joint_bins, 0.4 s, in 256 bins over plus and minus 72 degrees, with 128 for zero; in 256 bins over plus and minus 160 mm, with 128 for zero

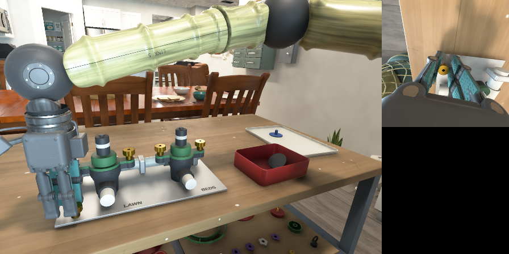R joints 100 -17 73 72 106 75 17, 623 427 842, 0 0 -100, 93 -37 0, 23. Torso joints 567. Camera 221 424 1105, 79 -53 -31, -55 -83 4

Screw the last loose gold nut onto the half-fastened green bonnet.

131 129 132 128 130 132 117 44 128
